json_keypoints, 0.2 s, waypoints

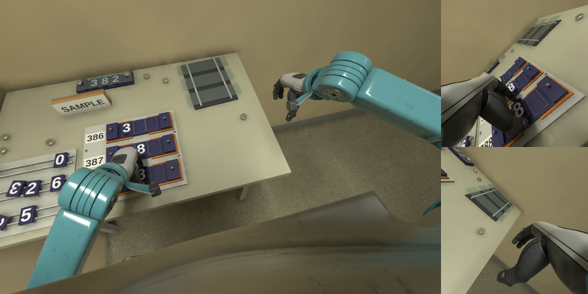R 455 -289 98, 0 0 -100, 100 0 0, 66, tips 15 6 125, 21 87 125, 4 87 125. L 376 141 44, 1 0 -100, -100 0 -1, 25, tips 15 -19 124, 15 -74 126, 6 -43 71. Base. Camera 134 -16 556, 46 -12 -88, -25 -97 0
{"right": {"points": [455.4, -288.3, 217.8, 412.3, -288.7, 97.9, 498.4, -288.5, 97.8], "thumb": [15.0, 6.0, 124.5], "index": [20.9, 87.3, 125.5], "middle": [3.7, 87.0, 125.4]}, "left": {"points": [374.6, 141.6, 164.2, 353.0, 141.5, 44.0, 398.4, 141.3, 44.4], "thumb": [15.0, -18.6, 124.4], "index": [15.1, -74.4, 125.8], "middle": [6.2, -43.4, 70.8]}, "base": [0.0, 0.0, 0.000]}

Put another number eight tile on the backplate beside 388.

{"right": {"points": [456.9, -288.7, 217.8, 412.4, -288.3, 98.2, 499.2, -288.5, 97.5], "thumb": [15.0, 5.8, 124.6], "index": [20.9, 88.0, 125.5], "middle": [3.8, 86.9, 125.4]}, "left": {"points": [380.5, 130.4, 154.1, 359.0, 143.7, 35.8, 389.9, 143.7, 34.2], "thumb": [15.0, -21.8, 124.2], "index": [15.3, -71.2, 125.5], "middle": [6.2, -43.4, 70.7]}, "base": [-0.3, 0.2, 0.000]}
